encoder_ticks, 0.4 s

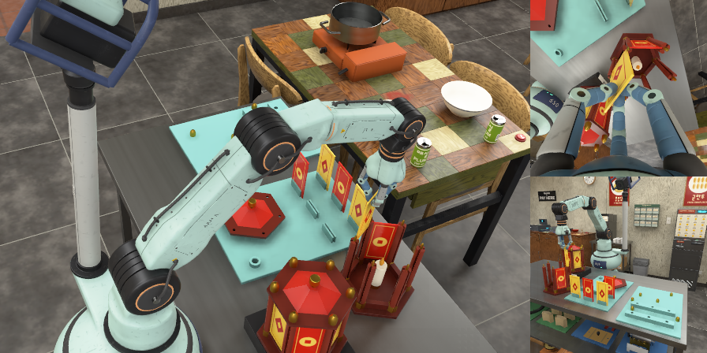R joints 1 33 67 1 77 63, 582 -4 1128, -4 2 -100, 43 -90 -4, 0, tips 0 -10 146, 6 4 146, -5 4 146. Torso joints 312. Base. Camera -242 -743 2186, 40 60 -69, 87 -49 8
2058,2424,2812,2062,2928,2765,0,0,-10,146,6,4,146,-5,4,146,312,0,0,2048

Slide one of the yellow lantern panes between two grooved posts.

2051,2441,2886,2048,2832,2776,6,0,4,138,-12,-6,133,14,-7,133,312,0,0,2048
